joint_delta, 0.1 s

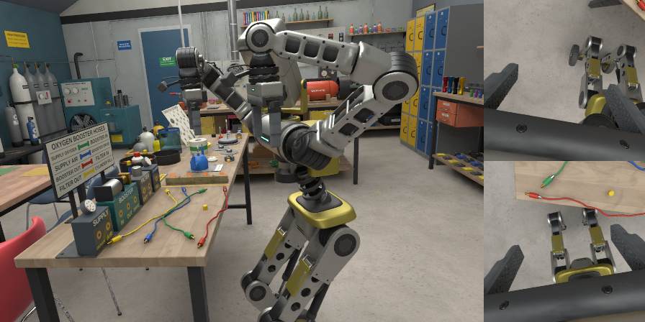R joints 138 11 -97 85 -43 98 -106, 341 9 345, 0 0 -100, 0 -100 0, 110. L joints 29 134 8 113 -35 106 -157, 221 338 364, 0 0 -100, 0 -100 0, 110. Torso joints 330. Base. Camera 456 1046 520, -23 -93 -27, -96 26 -7

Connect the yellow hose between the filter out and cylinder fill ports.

L501500500501500500500500 B506499439
